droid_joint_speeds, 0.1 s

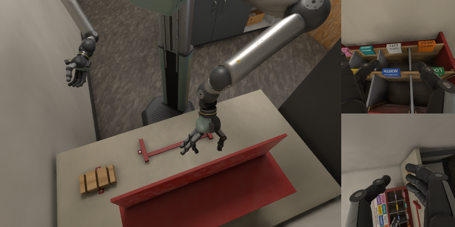R joints 35 64 -109 108 61 -9 -128, 499 -251 176, 93 33 -18, -16 -7 -98, 30, tips 0 -24 144, 23 23 146, 0 23 147, -23 23 147. L joints 84 82 -115 117 -46 -45 60, 472 499 179, 45 34 -83, -61 79 0, 74, tips 0 47 145, 23 -100 131, 0 -45 147, -23 -103 129. Torso joints 933. Base. Camera 764 523 858, -44 -30 -85, -52 85 -2

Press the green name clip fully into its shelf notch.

[0.01, 0.00, 0.00, -0.01, -0.01, 0.00, 0.01, 0.76, 0.000, 0.000, 0.000, 0.000, 0.000, 0.000, 0.000, 0.000, 0.000, 0.000, 0.000, 0.000, -0.13, 0.29, -0.05, -0.08, 0.51, 0.10, -0.56, 0.41, 0.000, 0.000, 0.000, 0.000, 0.000, 0.000, 0.000, 0.000, 0.000, 0.000, 0.000, 0.000, 0.000, 0.000, 0.000, 0.00]
